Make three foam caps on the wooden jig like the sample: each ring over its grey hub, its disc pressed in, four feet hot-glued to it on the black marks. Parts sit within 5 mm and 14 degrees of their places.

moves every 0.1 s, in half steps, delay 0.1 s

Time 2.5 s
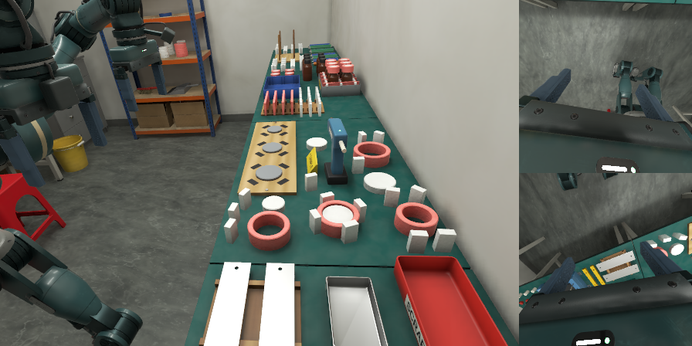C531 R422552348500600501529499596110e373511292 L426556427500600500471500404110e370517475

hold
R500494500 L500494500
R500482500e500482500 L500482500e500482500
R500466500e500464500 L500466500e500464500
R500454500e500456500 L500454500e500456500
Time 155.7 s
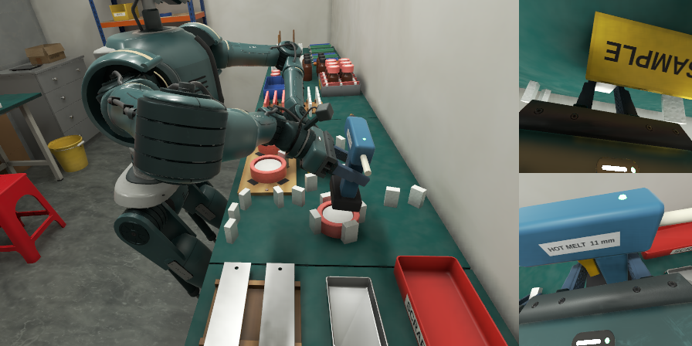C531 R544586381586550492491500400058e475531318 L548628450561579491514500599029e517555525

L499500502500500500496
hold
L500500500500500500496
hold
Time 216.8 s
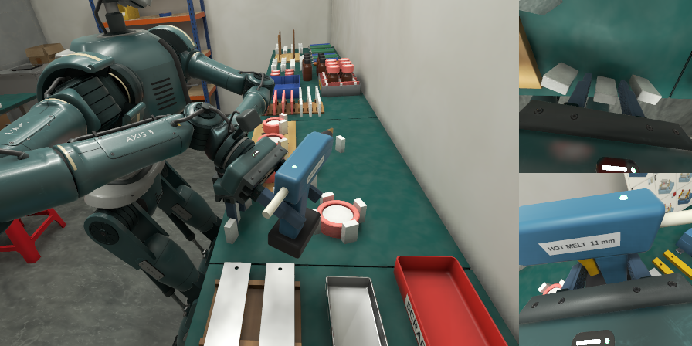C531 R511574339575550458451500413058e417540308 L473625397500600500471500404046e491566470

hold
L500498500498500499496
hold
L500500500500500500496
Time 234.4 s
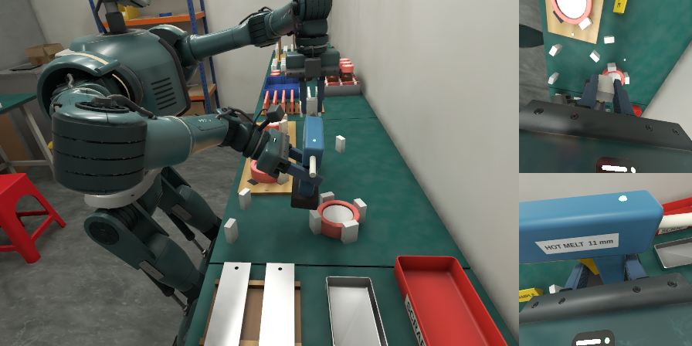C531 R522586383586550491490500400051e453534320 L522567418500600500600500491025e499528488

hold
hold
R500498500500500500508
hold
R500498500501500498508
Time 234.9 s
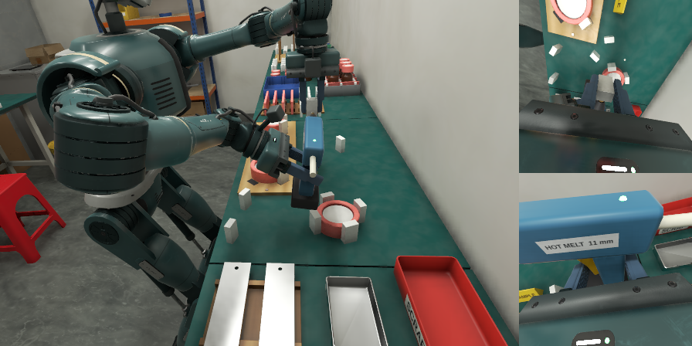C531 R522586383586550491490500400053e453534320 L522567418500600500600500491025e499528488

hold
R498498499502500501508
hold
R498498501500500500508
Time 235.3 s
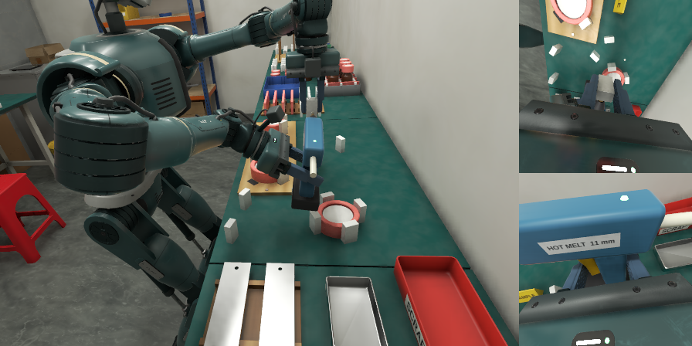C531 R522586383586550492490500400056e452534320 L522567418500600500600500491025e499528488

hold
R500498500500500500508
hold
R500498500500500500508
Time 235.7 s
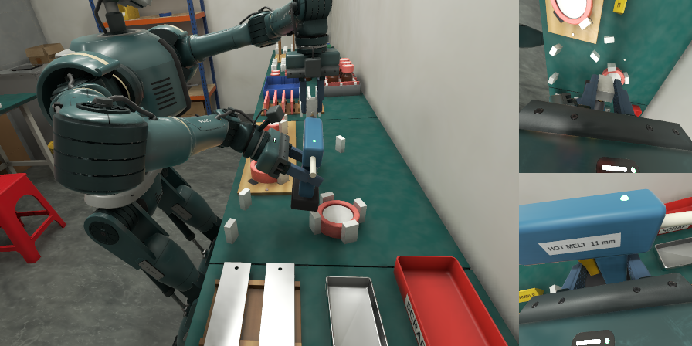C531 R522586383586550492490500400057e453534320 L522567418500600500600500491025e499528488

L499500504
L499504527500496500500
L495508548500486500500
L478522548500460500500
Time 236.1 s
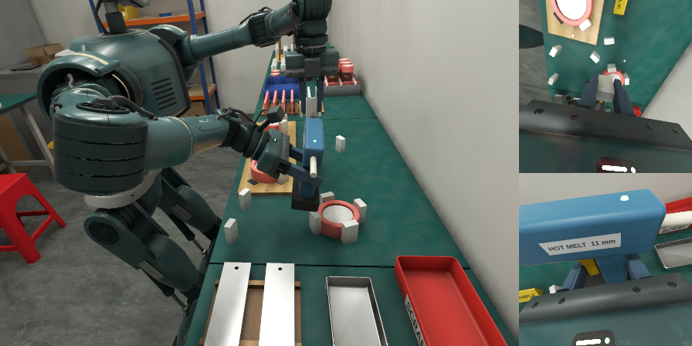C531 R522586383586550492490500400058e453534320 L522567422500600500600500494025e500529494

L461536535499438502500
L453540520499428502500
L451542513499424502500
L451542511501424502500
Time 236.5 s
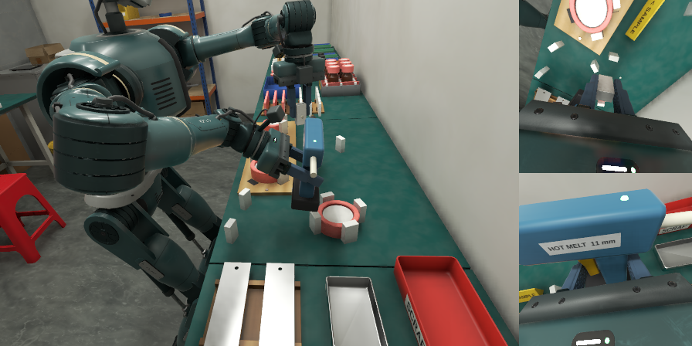C531 R522586383586550492490500400058e453534320 L513575428500600499592500540025e500533503

L451542511501426502500
L451542511499424502500
L451542511499424502500
L451542511499424502500
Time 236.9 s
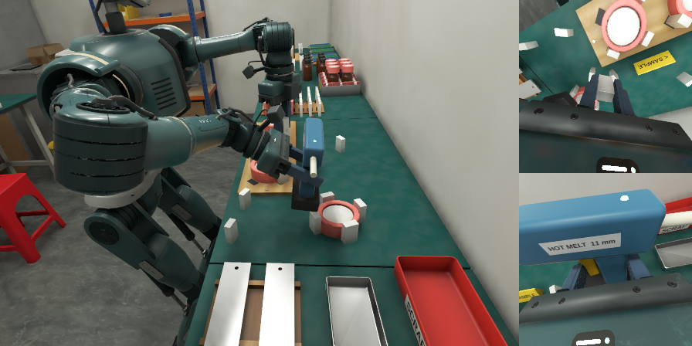C531 R522586383586550492490500400058e453534320 L502584431500600500555500583025e501537507

L451542511499424502500
L451542511501424502500
L453542512502426501500
L452542509500426500500
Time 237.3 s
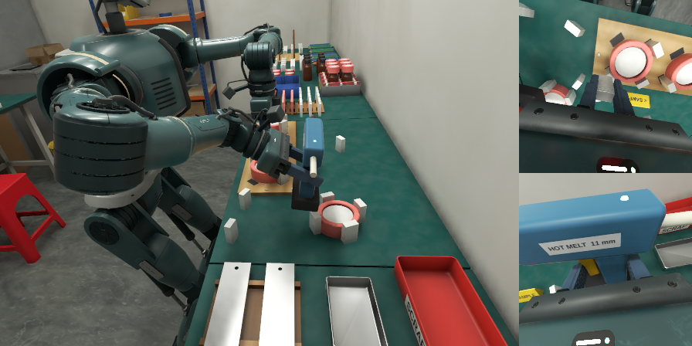C531 R522586383586550492490500400058e453534320 L491594434500600500501500600025e501541508

L452544509499426502500
L455554512499428502500
L460566510499436502500
L473572507502458501500
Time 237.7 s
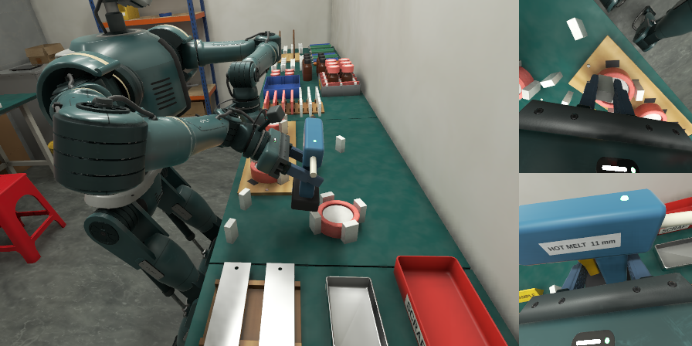C531 R522586383586550492490500400058e453534320 L481605436500600500449500586025e500548509

L487568503502480501500
L496552501
L500536500
L502528501
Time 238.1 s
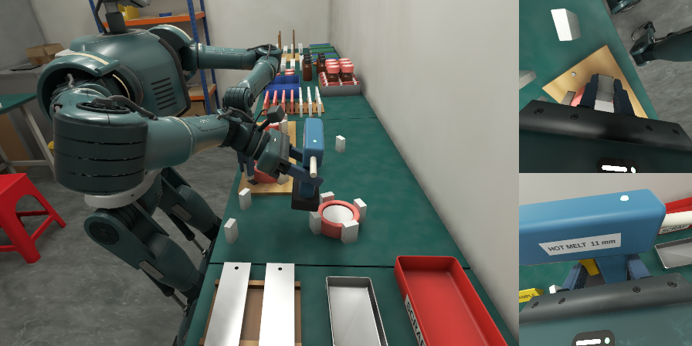C531 R522586383586550492490500400058e453534320 L478618436500600501437499578025e500555508

L500524500
L500512500498500499500e500500500
L500504500
hold
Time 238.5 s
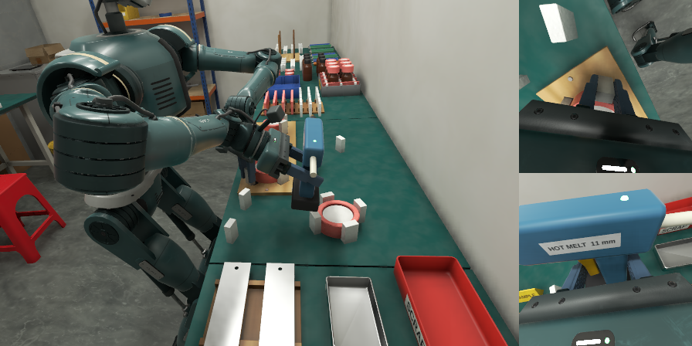C531 R522586383586550492490500400058e453534320 L478622436500600500437500578025e499556508

hold
hold
L501498502
L507498506
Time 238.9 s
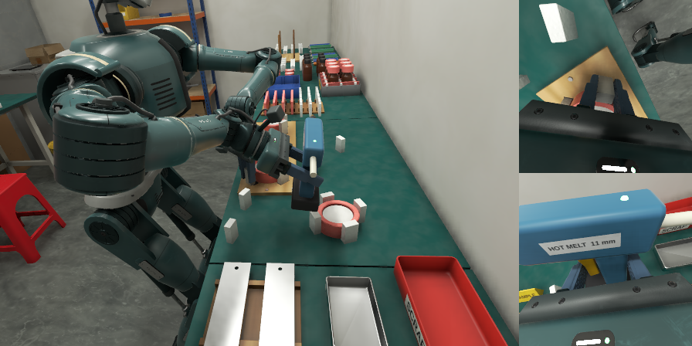C531 R522586383586550492490500400058e453534320 L479622437500600500437500578025e499556508

L510498507
L510498507
L507500504
hold
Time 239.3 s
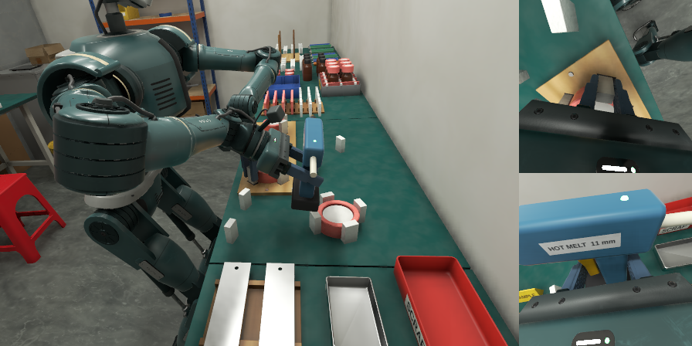C531 R522586383586550492490500400058e453534320 L480622438500600500437500578025e499555510

L502500501
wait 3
L501500502500500500521
hold
L500500500
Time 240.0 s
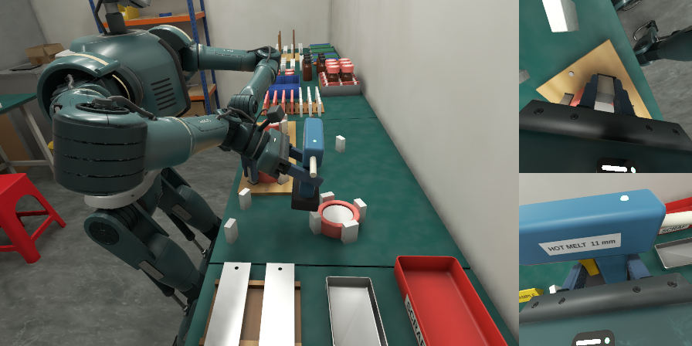C531 R522586383586550492490500400058e453534320 L481622438500600500437500578034e499555511

hold
hold
hold
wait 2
L498472499
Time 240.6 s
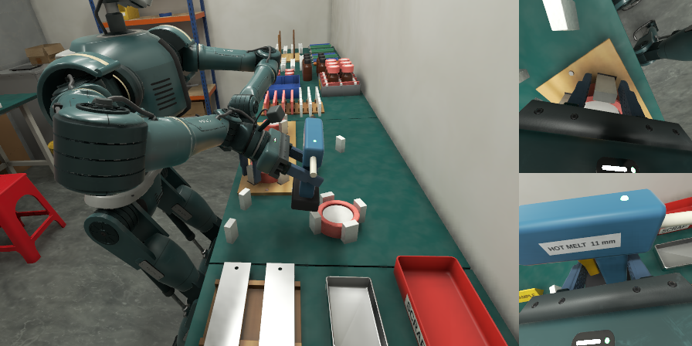C531 R522586383586550492490500400058e453534320 L481622438500600500437500578046e499555510

L501440502
L516422511500502500500
L534424520500504500500
L563450536500508500500
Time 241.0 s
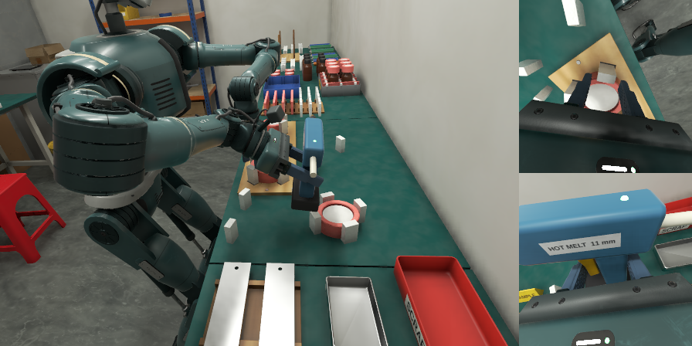C531 R522586383586550492490500400058e453534320 L485607440500600500438500579046e500547514

L587482552500510500500
L597496561500510500500
L599498561501512498500
L598498559501512498500
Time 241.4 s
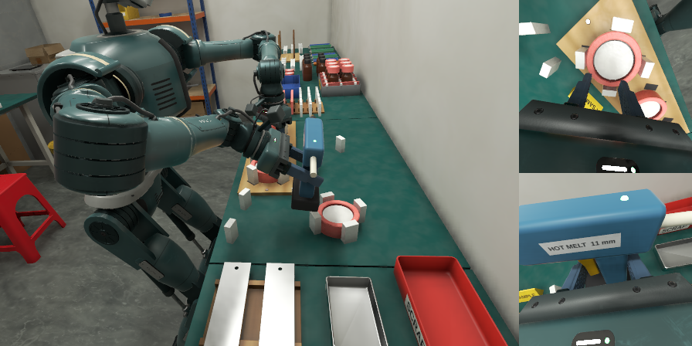C531 R522586383586550492490500400058e453534320 L505604453500600500445500583046e496545527

L598498559501512498500e486490534
L600500559501512498500
L600498559501512498500
L598498559501512498500
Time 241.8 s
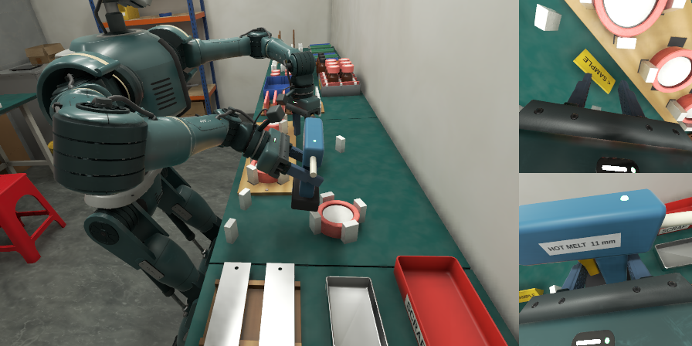C531 R522586383586550492490500400058e453534320 L527604466500600500452500588046e493544533

L596498558501512498500
L592500557501510498500
L587500552501510498500
L572498541501510498500
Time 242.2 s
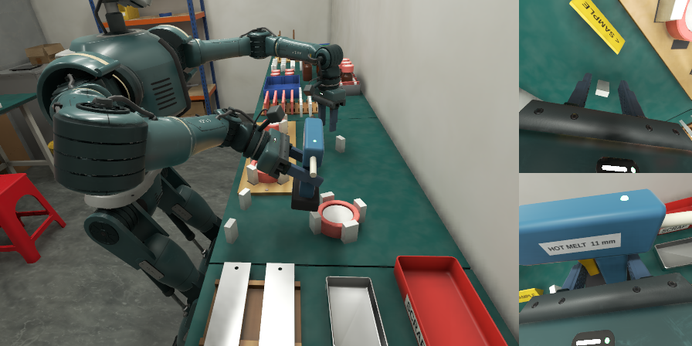C531 R522586383586550492490500400058e453534320 L548604478500600500460500592046e494544531

L550498531
L525500515501504498500
hold
hold
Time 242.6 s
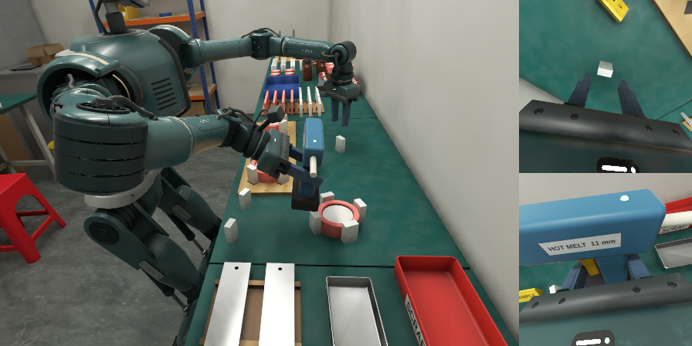C531 R522586383586550492490500400058e453534320 L555604482500600500463500593046e495544529

hold
L500530500500498500500
L502560501500496500500
L502572501
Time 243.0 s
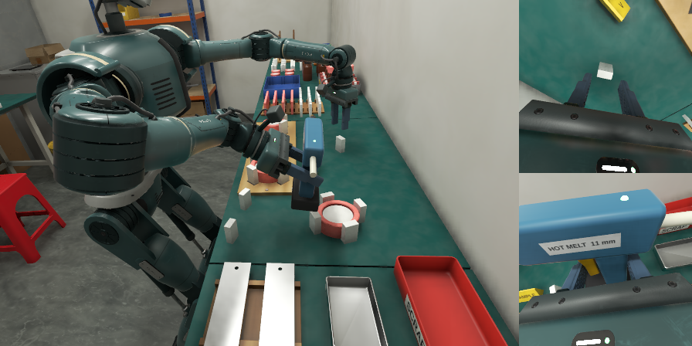C531 R522586383586550492490500400058e453534320 L555611482500600500462500592046e495547528

L499572502
L498560501
L500544500
L500522500
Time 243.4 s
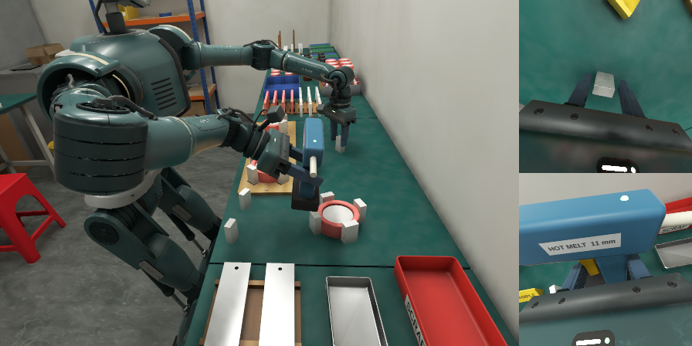C531 R522586383586550492490500400058e453534320 L555624483500600500462500592046e495554527

L500508500
L500500500
hold
L500498500502500501496
hold
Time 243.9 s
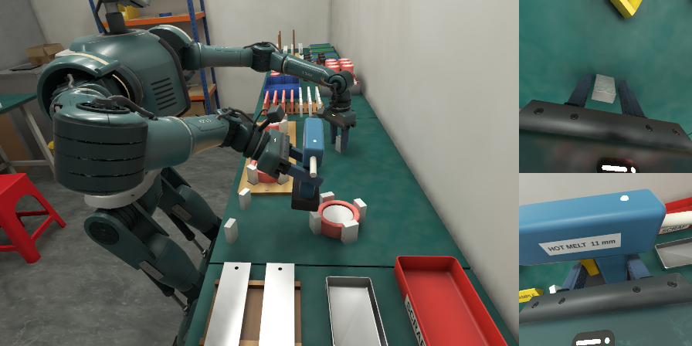C531 R522586383586550492490500400058e453534320 L555625483500600500462500592045e495554526

L500498500500500500496
hold
L500500500500500500496
hold
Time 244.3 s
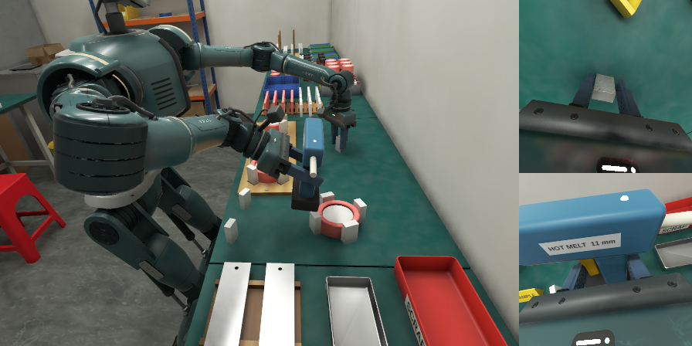C531 R522586383586550492490500400058e453534320 L555625483500600500462500592034e495554526

L500500500500500500496
hold
L500500500500500500496
hold
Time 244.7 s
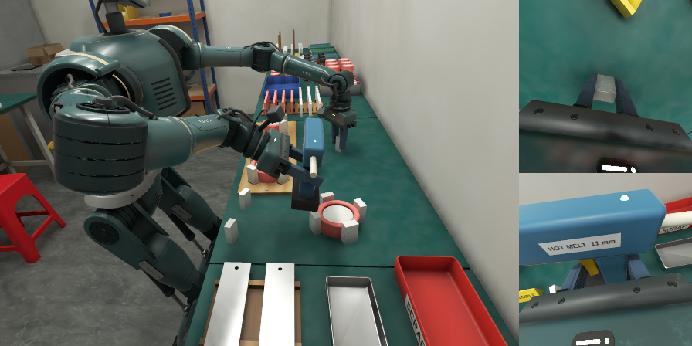C531 R522586383586550492490500400058e453534320 L555625483500600500462500592030e495554526

L498500499500500500496
hold
L499500502500500500496
hold
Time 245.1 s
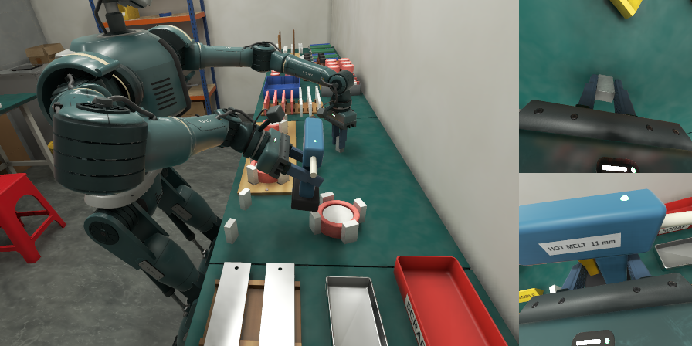C531 R522586383586550492490500400058e453534320 L555625482500600501462499592026e495554526

hold
L500468500
L499434498500502500500
L493408488498512499500
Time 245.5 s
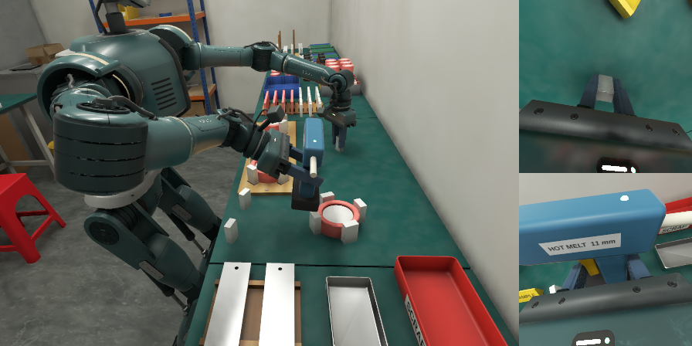C531 R522586383586550492490500400058e453534320 L555620483500600501462499592025e495551527

L484398477500524500500
L473408455500548500500
Re500498500 L463430433500570500500e507462483
L457444425502578501500
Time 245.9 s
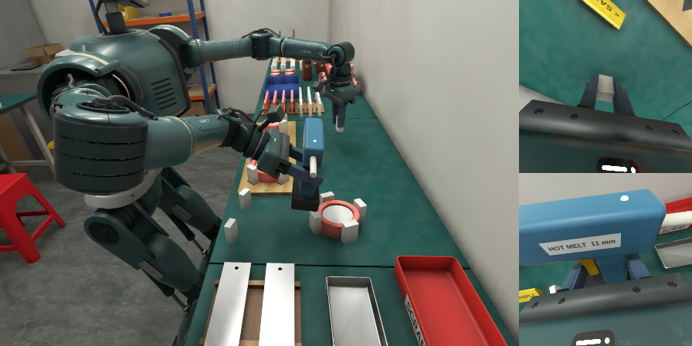C531 R522586383586550492490500400058e453534320 L550600475500600500489500599025e496541527

L457448425502580501500
L457448424500582500500
L455448425500582500500
L456448427500580500500
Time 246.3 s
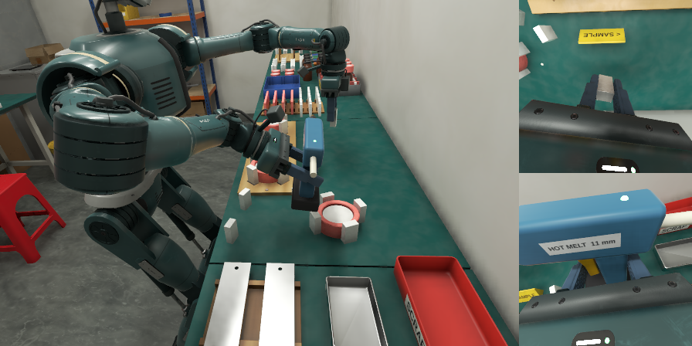C531 R522586383586550492490500400058e453534320 L541588458500600500549500587025e498536519

L457450425500578500500
L457448424500580500500
L457448425501580498500
L458452428498578499500
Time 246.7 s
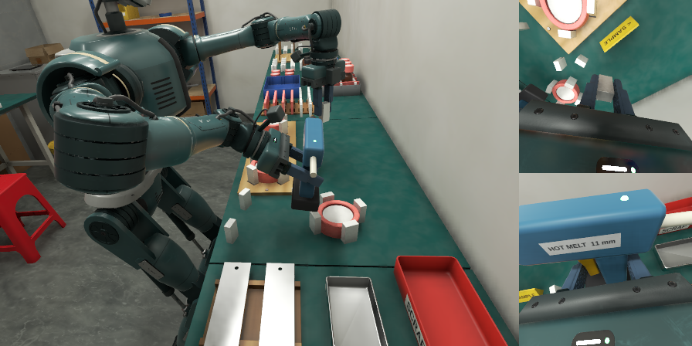C531 R522586383586550492490500400058e453534320 L531576442500600501591500542025e500530508

L460456428500572500500
L470466429500554500500
L478476431500536500500
L487488442500518500500
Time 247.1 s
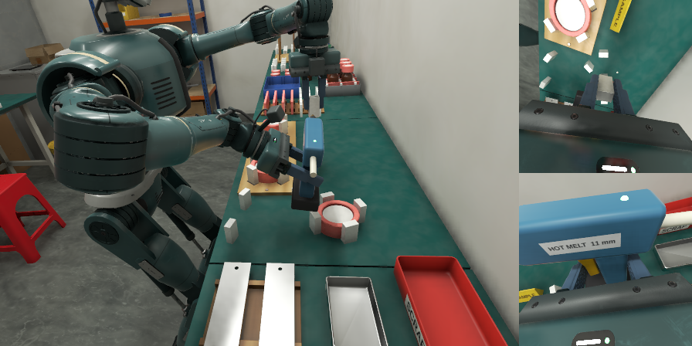C531 R522586383586550492490500400058e453534320 L524568426500600500600500496025e499526494

L492496454
L496500476
hold
L502500501498500499500
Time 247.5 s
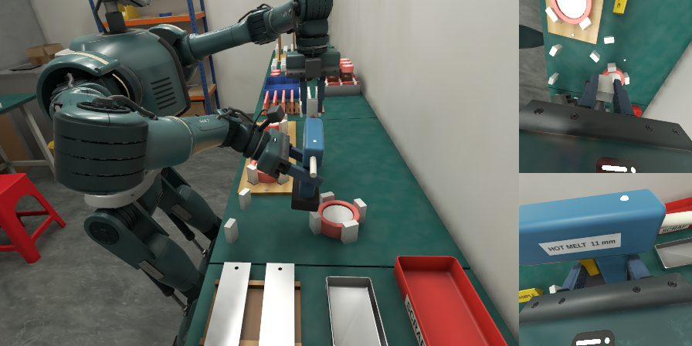C531 R522586383586550492490500400058e453534320 L522567418500600501600500491025e498526487

hold
R498498499500500500490
hold
hold
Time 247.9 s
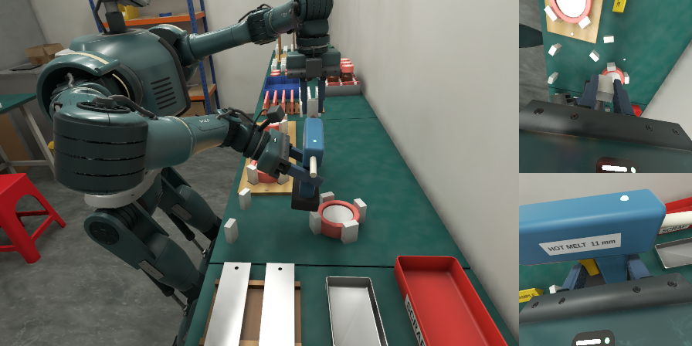C531 R522586383586550492490500400053e453534320 L522567418500600500600500491025e498526488

R500496500500500500490
R500498500500500500490
R500498500500500500490
hold
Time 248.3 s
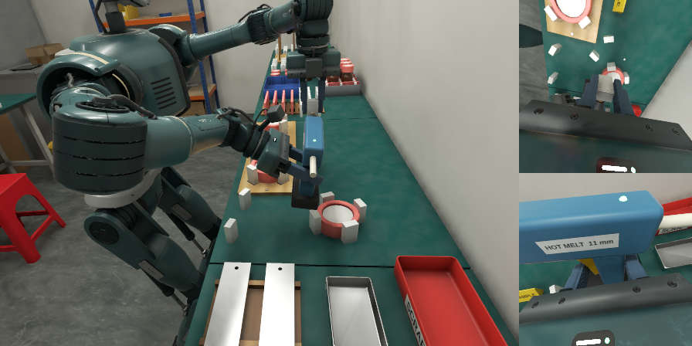C531 R522586383586550492490500400051e453534320 L522567418500600500600500491025e498526488

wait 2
R498498501501500498508
hold
R499498502500500500508
R500498500
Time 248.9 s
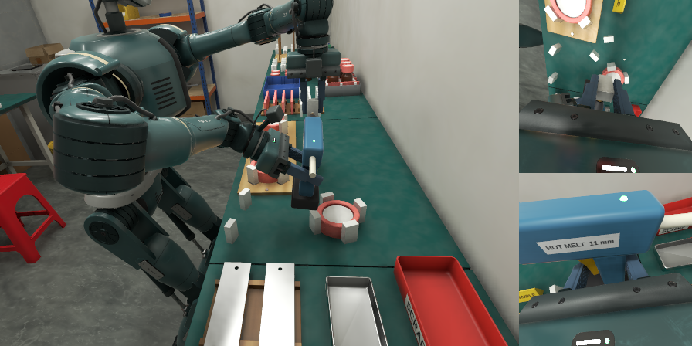C531 R522586383586550492490500400055e453534320 L522567418500600500600500491025e498526488

R500498500500500500508
hold
R498498499502500501508
hold
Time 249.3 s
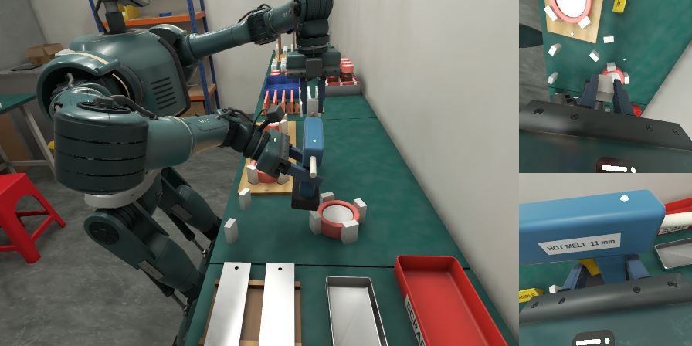C531 R522586383586550492490500400057e453534320 L522567418500600500600500491025e498526488

R500496500500500500508
hold
R499498502500500500508
L498500506
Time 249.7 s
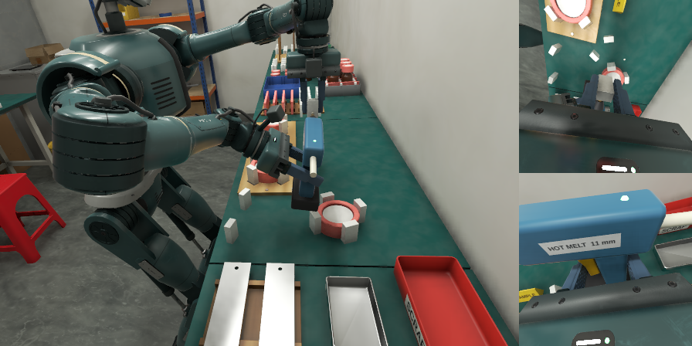C531 R522586383586550492490500400058e453534320 L522567418500600500600500491025e498526488

L498502529500496500500
L497506555500488500500
L484520570500466500500
L469534572499442502500
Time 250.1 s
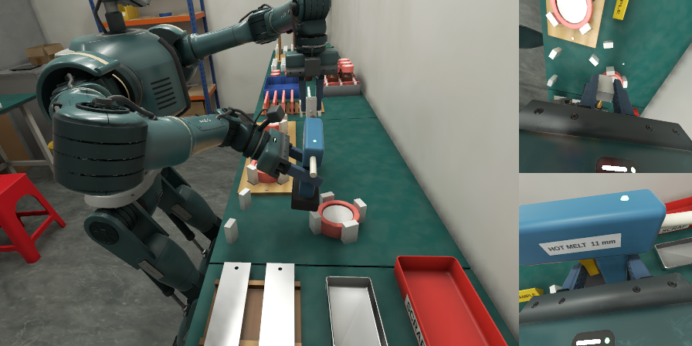C531 R522586383586550492490500400058e453534320 L522568426500600500600500498025e500527499

L458540567499428502500
L456542562501424502500
L457542558501424502500
L457542558499424502500e485508567
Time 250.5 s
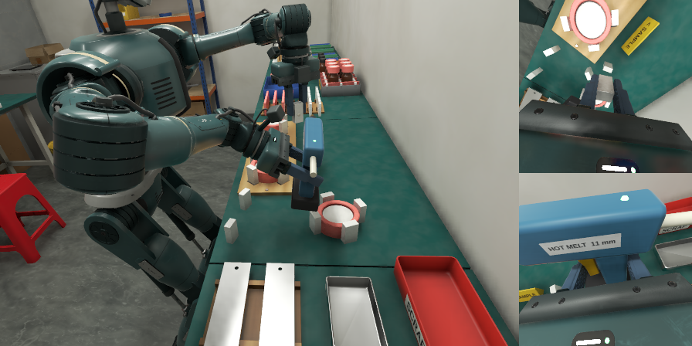C531 R522586383586550492491500400058e453534320 L513577441500600500586500550025e499531516

L457544558499424502500
L457542558499424502500
L457542558499424502500
L454542560501424502500
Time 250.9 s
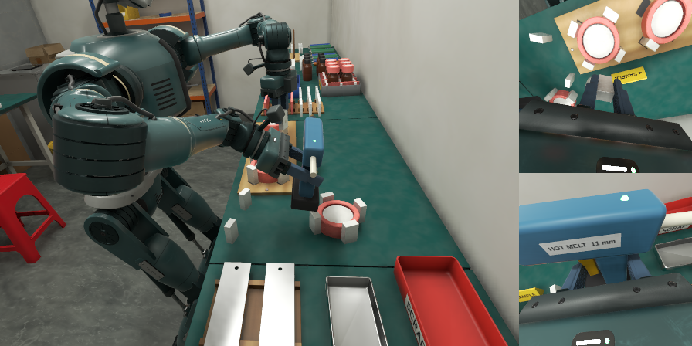C531 R522586383586550492491500400058e452534320 L503587454500600499545500589025e494534531

L456542560501422502500
L457542558499424502500
L457542558500424500500
L457544558502424501500
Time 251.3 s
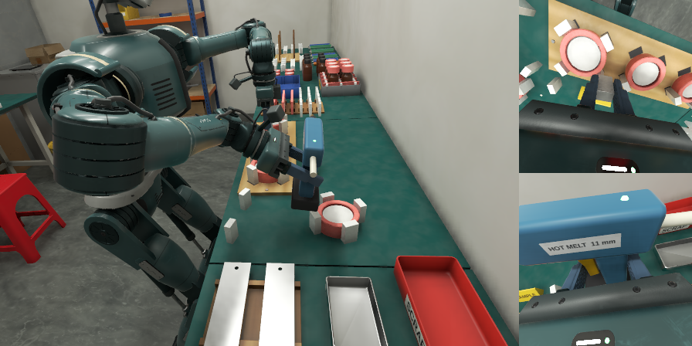C531 R522586383586550492490500400058e452534320 L493596467501600499487501599025e487539544

L460552555499430502500
L463562550499438502500
L476568533500458500500e474530526
L489570516502478501500e492528508
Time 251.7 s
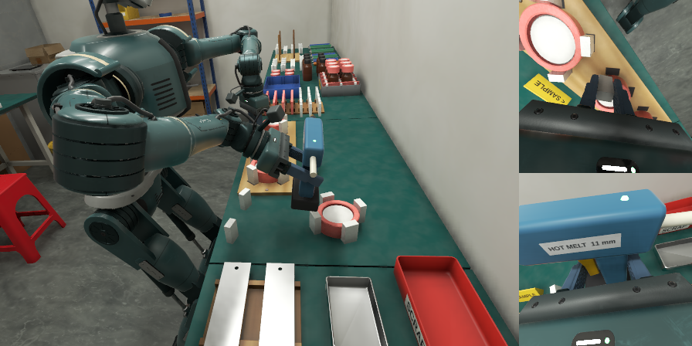C531 R522586383586550492490500400058e453533320 L484608478500600500441500581025e479546554

L496554505e501522498
L499536502500498500500
L502526501
L500524500
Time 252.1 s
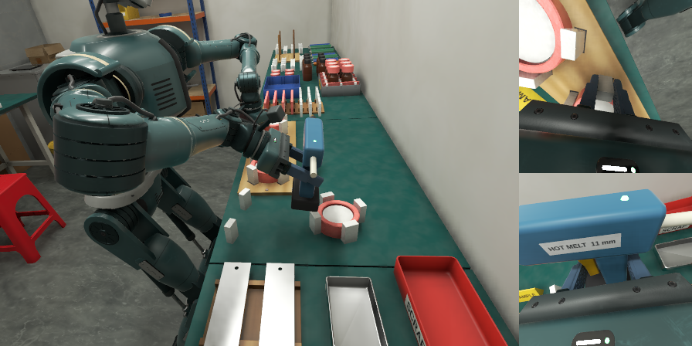C531 R522586383586550492490500400058e453534320 L483619480500600500436500577025e479550553

L500514500
L500504500
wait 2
L500500500
L501498502
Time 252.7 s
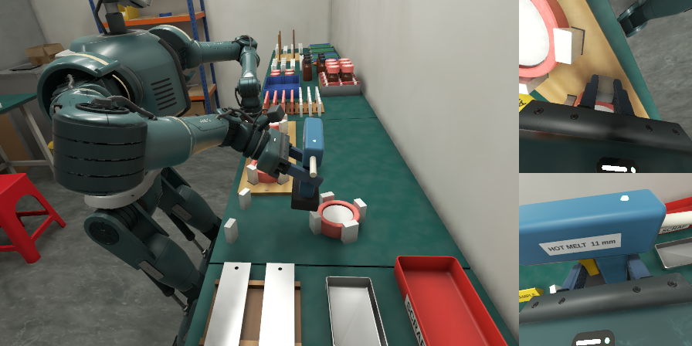C531 R522586383586550492490500400058e453534320 L483622479500600500436500577025e479551553

L507498506
L510498509
L508498508
L507498506
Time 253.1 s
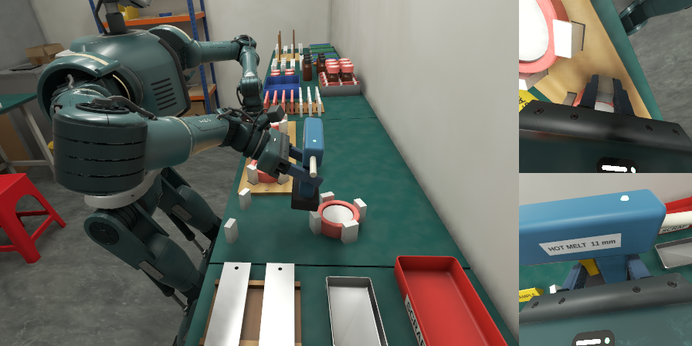C531 R522586383586550492490500400058e453534320 L485621481500600500436500577025e478550554

hold
hold
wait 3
L500500500501500498522
hold
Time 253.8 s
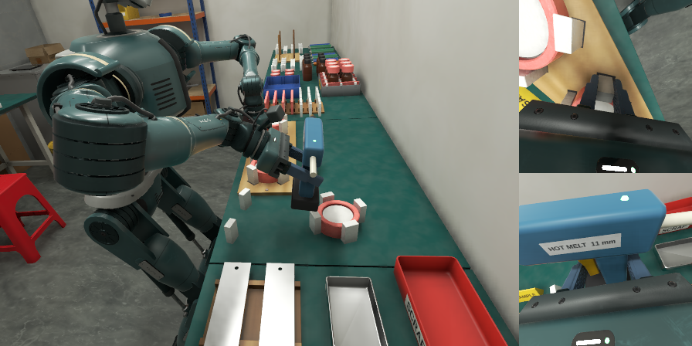C531 R522586383586550492490500400058e453534320 L485621481501600500436500577025e478550555

hold
hold
hold
hold
